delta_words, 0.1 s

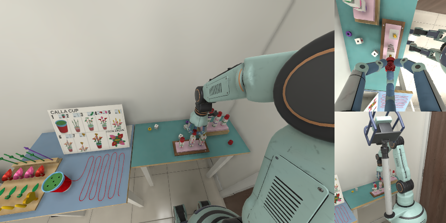R 158 526 360, 0 100 0, -27 0 -96, 20, tips 0 -17 147, 16 9 146, -16 9 147. Base. Camera 1523, 0 72 69, 100 0 0

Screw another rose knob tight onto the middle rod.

R left 1 down 16 close 15t500504498i493497497m506495497 B500500500
